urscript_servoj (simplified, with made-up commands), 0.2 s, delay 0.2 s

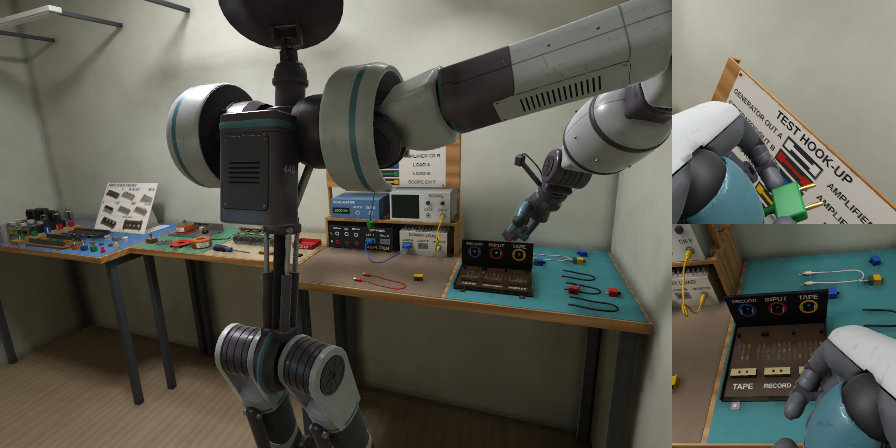R joints 35 108 -54 128 102 -26 41, 414 -411 1046, -16 57 -81, 94 -17 -31, 10, tips 24 37 133, 26 80 135, 9 54 93. L joints 88 30 -68 128 20 -113 150, 663 4 1332, 74 -44 -51, -50 -87 1, 13, tips 25 -35 133, 27 -81 136, 9 -56 79. Torso joints 553. Base. Camera -719 -485 1383, 86 45 -24, 45 -89 -6
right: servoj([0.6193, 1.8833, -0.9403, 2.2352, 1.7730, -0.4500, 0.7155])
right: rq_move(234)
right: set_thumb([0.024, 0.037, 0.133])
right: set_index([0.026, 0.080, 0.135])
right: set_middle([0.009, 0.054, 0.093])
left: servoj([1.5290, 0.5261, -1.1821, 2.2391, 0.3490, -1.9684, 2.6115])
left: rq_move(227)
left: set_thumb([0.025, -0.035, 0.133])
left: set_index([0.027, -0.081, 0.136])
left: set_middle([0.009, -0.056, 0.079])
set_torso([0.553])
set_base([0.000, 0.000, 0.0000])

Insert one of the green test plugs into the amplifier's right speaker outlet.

right: servoj([0.6201, 1.8827, -0.9425, 2.2333, 1.7756, -0.4472, 0.7126])
right: set_index([0.026, 0.079, 0.135])
left: servoj([1.5299, 0.5230, -1.1839, 2.2354, 0.3482, -1.9702, 2.6111])
left: rq_move(255)
left: set_thumb([0.028, -0.062, 0.119])
left: set_index([0.032, -0.053, 0.119])
set_base([-0.006, 0.000, 0.0475])
